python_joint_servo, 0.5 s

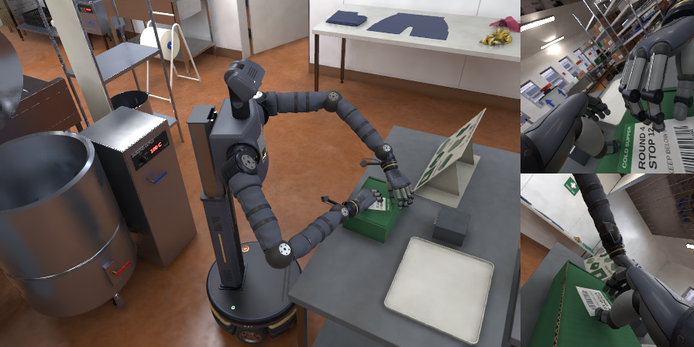R joints 45 53 -69 109 15 -10 46, 552 -83 932, 45 45 -77, 52 57 64, 32, tips 18 22 124, 21 69 125, 4 70 125, -12 70 122, -28 72 109. L joints 91 10 -123 59 9 22 88, 657 -88 933, 15 -38 -91, -33 85 -41, 49, tips 16 -16 124, 21 -79 125, 4 -79 125, -12 -80 122, -27 -82 109. Torso joints 706. Base. Camera 356 -1320 2104, -15 76 -63, 99 13 -8
right.servo_j([0.790, 0.919, -1.209, 1.910, 0.254, -0.174, 0.799])
right.gripper.move(0.032)
right.move_thumb(0.018, 0.022, 0.124)
right.move_index(0.021, 0.069, 0.125)
right.move_middle(0.004, 0.070, 0.125)
right.move_ring(-0.012, 0.070, 0.122)
right.move_little(-0.028, 0.072, 0.109)
left.servo_j([1.587, 0.166, -2.148, 1.027, 0.165, 0.378, 1.541])
left.gripper.move(0.049)
left.move_thumb(0.016, -0.016, 0.124)
left.move_index(0.021, -0.079, 0.125)
left.move_middle(0.004, -0.079, 0.125)
left.move_ring(-0.012, -0.080, 0.122)
left.move_little(-0.027, -0.082, 0.109)
torso.move(0.706)
base.move(0.000, 0.000, 0.000)

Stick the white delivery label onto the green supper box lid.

right.servo_j([0.688, 0.878, -1.111, 1.887, 0.197, -0.132, 0.802])
right.gripper.move(0.018)
right.move_thumb(0.025, 0.028, 0.124)
right.move_index(0.021, 0.070, 0.125)
right.move_middle(0.004, 0.069, 0.125)
left.servo_j([1.542, 0.160, -2.122, 0.991, 0.163, 0.391, 1.508])
left.gripper.move(0.055)
left.move_thumb(0.016, -0.009, 0.125)
left.move_index(0.021, -0.080, 0.125)
torso.move(0.705)
